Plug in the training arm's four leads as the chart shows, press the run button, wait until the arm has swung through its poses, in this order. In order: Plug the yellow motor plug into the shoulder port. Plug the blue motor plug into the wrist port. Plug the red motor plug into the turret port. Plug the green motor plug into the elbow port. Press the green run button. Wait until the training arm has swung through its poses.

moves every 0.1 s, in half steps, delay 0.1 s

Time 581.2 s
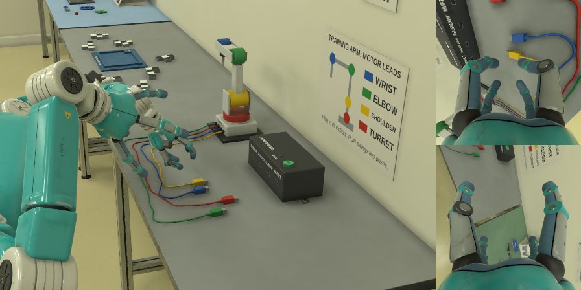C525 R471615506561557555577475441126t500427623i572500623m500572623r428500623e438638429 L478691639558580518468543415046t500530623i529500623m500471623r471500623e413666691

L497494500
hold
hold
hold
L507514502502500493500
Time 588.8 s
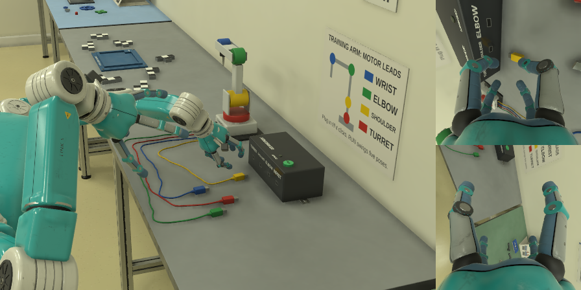C525 R471615506561557555577475441126t500427623i572500623m500572623r428500623e438638429 L509693646554578532486546412046t500530623i530500623m500471623r470500623e428668677

L493488498497496502500
hold
L497496500
hold
hold
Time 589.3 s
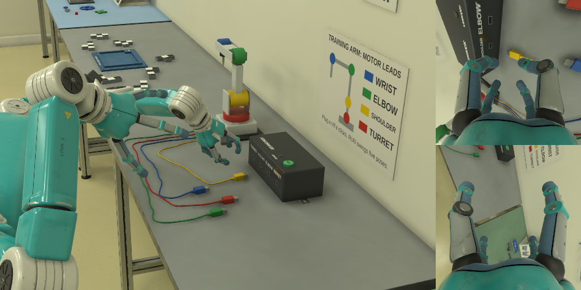C525 R471615506561557555577475441126t500427623i572500623m500572623r428500623e438638429 L507690645552580531488543410046t500530623i530500623m500471623r470500623e429667677

hold
L509512506502502493500
L518528511508506487500
L526544518512508479500
L530552520512508476500
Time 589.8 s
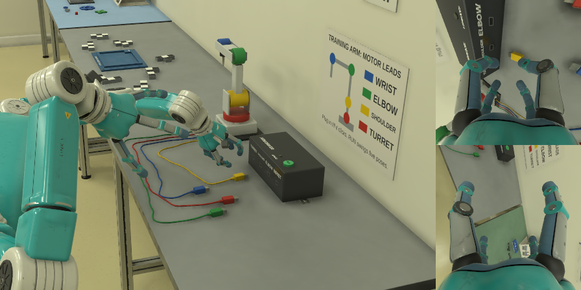C525 R471615506561557555577475441126t500427623i572500623m500572623r428500623e438638429 L510693647556576532489546412046t500530623i530500623m500471623r470500623e428669678

L524550515508506484500
L516542511504502492500
L509530506
L504520502t500495500i496500500m500504500r504500500
L500508500t500494500i495500500m500505500r510500500
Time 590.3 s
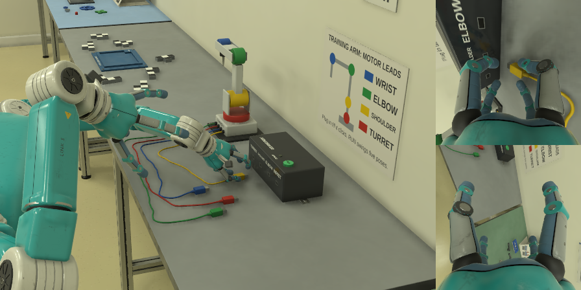C525 R471615506561557555577475441126t500427623i572500623m500572623r428500623e438638429 L516706650566567535491552415046t500530623i530500623m500471623r470500623e425676679

L500504500t500494500i495500500m500505500
Lt500494500i495500500m500505500r505500500
L500500500t500495500i495500500m500505500r503500500
L498500501t500498499i498500499m500502499
L497502500t500491496i488500495m500512495r513500495
